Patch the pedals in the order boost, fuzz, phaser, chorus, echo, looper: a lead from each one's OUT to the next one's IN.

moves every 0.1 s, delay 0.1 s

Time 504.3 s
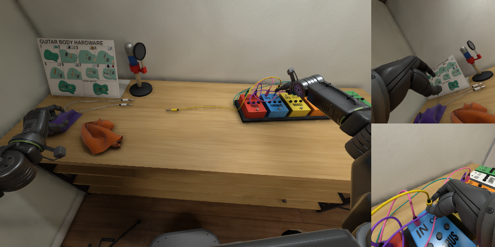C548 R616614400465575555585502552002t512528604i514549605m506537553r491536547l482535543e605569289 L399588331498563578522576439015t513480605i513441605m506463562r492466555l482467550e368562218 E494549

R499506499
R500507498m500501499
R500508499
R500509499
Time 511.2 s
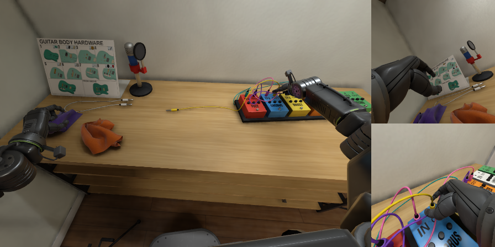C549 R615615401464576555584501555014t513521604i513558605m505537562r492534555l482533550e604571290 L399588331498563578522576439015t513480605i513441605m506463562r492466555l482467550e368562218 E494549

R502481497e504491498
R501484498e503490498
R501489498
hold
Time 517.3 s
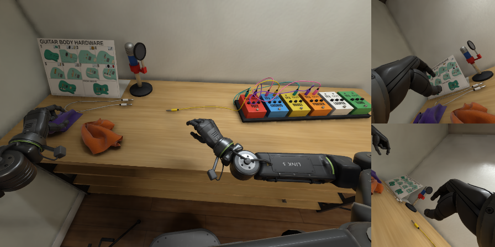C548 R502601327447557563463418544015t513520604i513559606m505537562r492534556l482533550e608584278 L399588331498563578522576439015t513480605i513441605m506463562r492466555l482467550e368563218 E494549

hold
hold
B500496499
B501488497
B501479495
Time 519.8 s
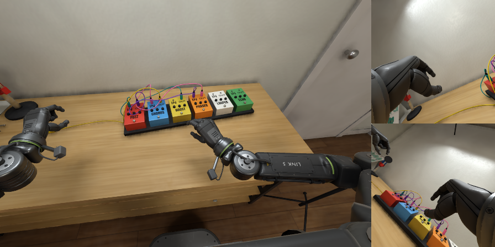C548 R502602327447557563463418544015t513520604i513559606m505537562r492534556l482533550e605584278 L399588331497563578522576439015t513480605i513441605m506463562r492466555l482467550e366563217 E494549

B501481496
B501489497
hold
hold
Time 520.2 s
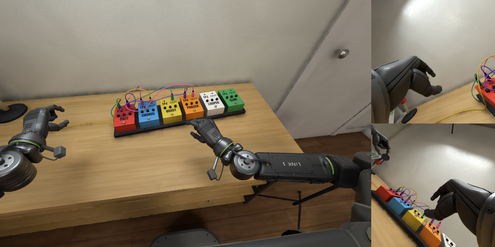C548 R502602327447557563463418544015t513520604i513559606m505537562r492534556l482533550e607584278 L399588331497563578522576439015t513480605i513441605m506463562r492466555l482467550e367563218 E494549

hold
hold
hold
hold
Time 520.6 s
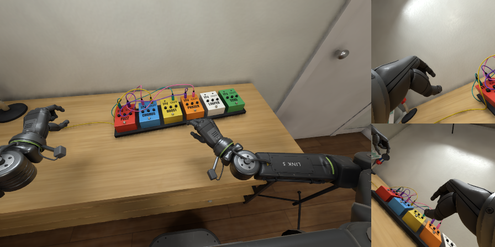C548 R502602327447557563463418544015t513520604i513559606m505537562r492534556l482533550e608584278 L399588331498563578522576439015t513480605i513441605m506463562r492466555l482467550e369563218 E494549

hold
hold
L486491503497499502500
L472482507494498505500e500495495
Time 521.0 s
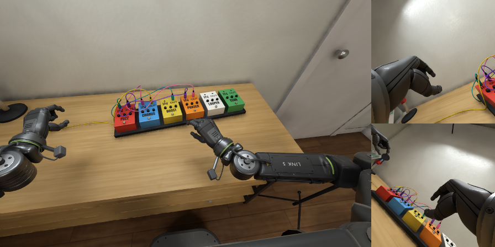C548 R502602327447557563463418544015t513520604i513559606m505537562r492534556l482533550e608584278 L399588331498563578522576439015t513480605i513441605m506463562r492466555l482467550e368563218 E494549

L456477512489496509500e498487497
L447478515485495512500
L442482517482494513500
L439486518481494514500
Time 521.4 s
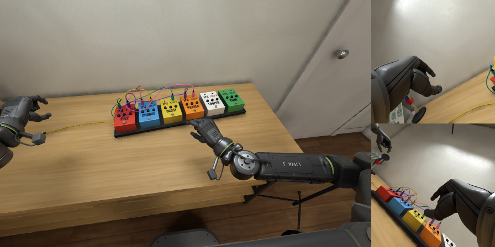C548 R502602327447557563463418544015t513520604i513559606m505537562r492534556l482533550e608584278 L382581336486573566516568428015t513480605i513441605m506463562r492466555l482467550e368559218 E494549

L438490518481494514500
L438495518481494514500
L438501518481494515500
L439508517481493515500
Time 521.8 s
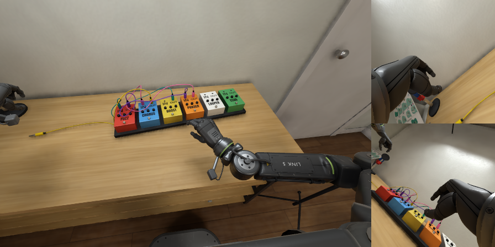C548 R502602327447557563463418544015t513520604i513559606m505537562r492534556l482533550e608584278 L363580341472582550512555417015t513480605i513441605m506463562r492466555l482467550e367556224 E494549

L442519517480493515500
L447529515480493515500
L455541514480494515500e506491543
L462550511481494516500e507495545
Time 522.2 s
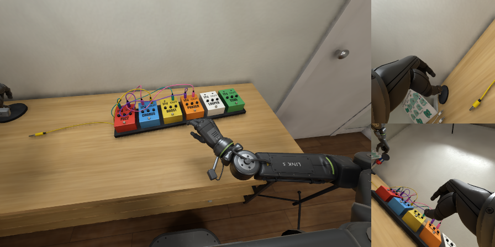C548 R502602327447557563463418544015t513520604i513559606m505537562r492534556l482533550e608584278 L344586346455585529510537408015t513480605i513441605m506463562r492466555l482467550e368552235 E494549

L471557509481493516500e510499546
L478561507481493516500
L486564505480493515500
L490565504481494515500
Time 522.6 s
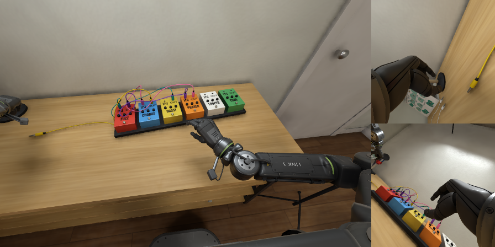C548 R502602327447557563463418544015t513520604i513559606m505537562r492534556l482533550e608584278 L333608349439579505513516402015t513480605i513441605m506463562r492466555l482467550e372553254 E494549

L494560502485495512500
L496551502490497509500
L497538500
L498527499
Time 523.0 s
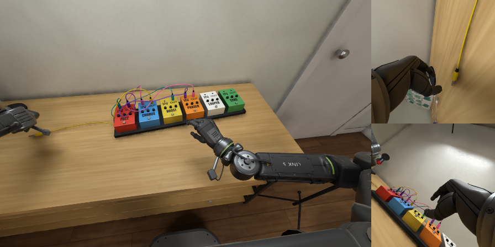C549 R502601327447557563463418544015t513520604i513559606m505537562r492534556l482533550e608584278 L331625350431572492516504401015t513480605i513441605m506463562r492466555l482467550e376558263 E494549

L499515499e506508510
L500508499e504504507
Le503500505
hold
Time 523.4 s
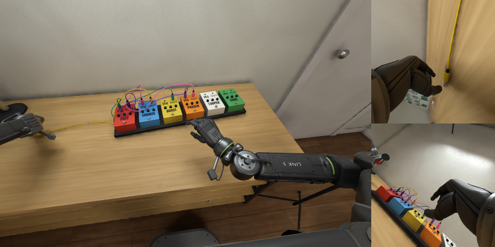C549 R502601327447557563463418544015t513520604i513559606m505537562r492534556l482533550e608584278 L330630350430571491516503401015t513480605i513441605m506463562r492466555l482467550e379561267 E494549

hold
hold
L500507503500495500500
L499514507500490500500
L500519508500488500500
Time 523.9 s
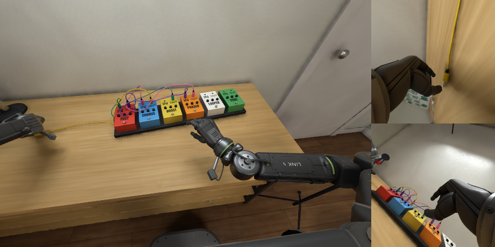C548 R502601327447557563463418544015t513520604i513559606m505537562r492534556l482533550e608584278 L330632350430571489519503402015t513480605i513441605m506463562r492466555l482467550e381563271 E494549

L501519506500490500500
L502515502500493500500
L501511500
L501506499
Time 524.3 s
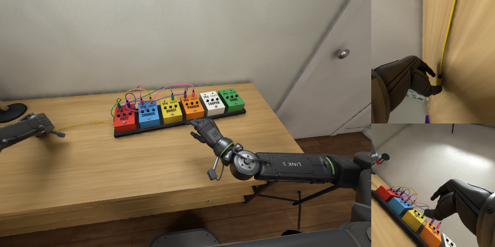C549 R502601327447557563463418544015t513520604i513559606m505537562r492534556l482533550e608584277 L330637352432571482529503404015t513480605i513441605m506463562r492466555l482467550e386568275 E494549

L500504499
hold
L500502499
Lt503500500
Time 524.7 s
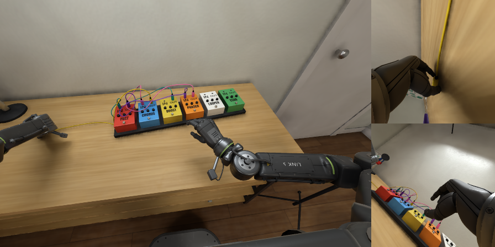C548 R502601327447557563463418544015t513520604i513559606m505537562r492534556l482533550e608584278 L329639352432571481530503405015t510480604i513441605m506463562r492466555l482467550e387570277 E494549

hold
Lt504501500
hold
L499501498t503496500i500504500
L497500498
L496500497i500504500
Lt502496500i500505500
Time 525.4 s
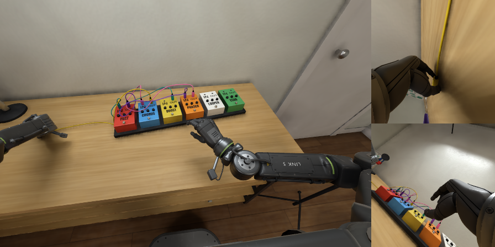C548 R502601327447557563463418544015t513520604i513559606m505537562r492534556l482533550e608584278 L329639352432571481530503405011t511478604i512444605m506463562r492466555l482467550e387570277 E494549

Lt502496500i501505500
hold
Lt502496500i501506500
Li501506500
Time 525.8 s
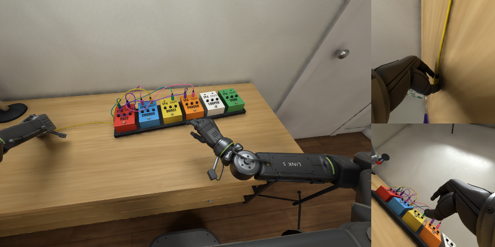C548 R502601327447557563463418544015t513520604i513559606m505537562r492534556l482533550e608584278 L329639352432571481530503405007t511475604i513447606m506463562r492466555l482467550e387570277 E494549

L500494498t501496500i501507499
L500481498t501496500i501508499
L502463499502499498500t501497499i501507498
L505446499506497494500t502489497i502512496m500500498r500500498l500500499e481463481
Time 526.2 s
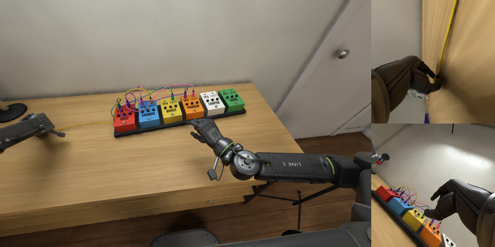C549 R502601327447557563463418544015t513520604i513559606m505537562r492534556l482533550e608584277 L329636352432571481530503405004t512474605i513451606m506463562r492466555l482467550e386569276 E494549

L508436498510494490500t501488496m500500497l501500498
L511433497513492486500t501485495i502513495r500500497
L514434497515491484500t502483494i503515494m500500497l501499498
L517435498515491483500t502482493i503518492m500500497r500500498l501500498
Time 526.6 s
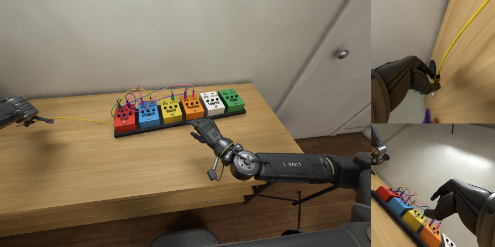C548 R502602327447557563463418544015t513520604i513559606m505537562r492534556l482533550e608584278 L332614352444582486539511408003t512473604i513452606m506463559r492466553l482467548e378555266 E494549

L521437499516491483500t503480492i504520491r500500498
L528441499516490482500t503478491i501522489m500500497r500500498l500500498
L537448498516490482500t506479491i500523488r500500498l500500498
L546457498515490482500t508478491m500500498r500500498e495487485
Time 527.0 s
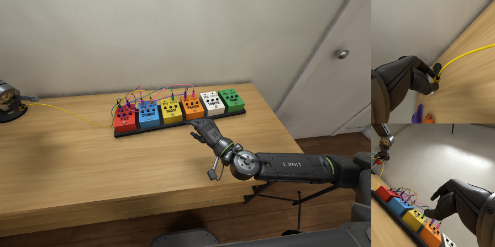C548 R502602327447557563463418544015t513520604i513559606m505537562r492534556l482533550e608584278 L339597352460592496550517415001t509472604i515452606m506463556r492466551l482467546e375550260 E494549

L554467498515490483500m500500498r500500498l500500498e496490486
L559476498515490483500e497493490
L561484498516490483500i504522490m500500498r500499498l500499499e498496494
L562491498516490482500
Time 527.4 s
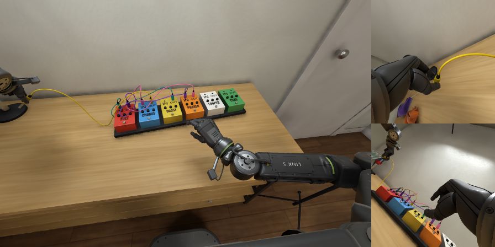C548 R502601327447557563463418544015t513520604i513559606m505537562r492534556l482533550e608584278 L357586352479597509562521424002t513473604i513452606m506463554r492466549l482467544e373546255 E494549

L563496498516491482500
L564499498515491482500
L565500498515491482500
L565500498515490482500
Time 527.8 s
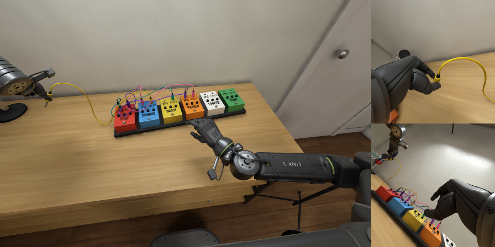C548 R502601327447557563463418544015t513520604i513559606m505537562r492534556l482533550e608584278 L378585352496597525574520436002t513472604i514452606m506463553r492465548l482466543e372546253 E494549

L562501498514491484500e505500513
L555501499511493488500e506497515
L541500499507496492500
L524500499
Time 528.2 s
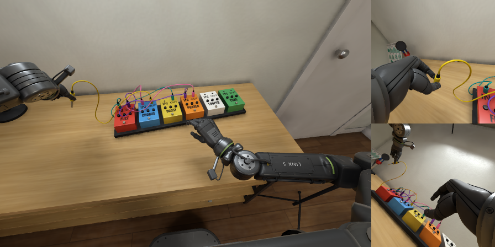C548 R502601327447557563463418544015t513520604i513559606m505537562r492534556l482533550e608584278 L398585352509591540583516446002t513472604i514452606m506463553r492465548l482466543e373547256 E494549

Lt502484494i502516493m500499499r500499499l500499499
Lt502490497i501510496
hold
Lr499499500
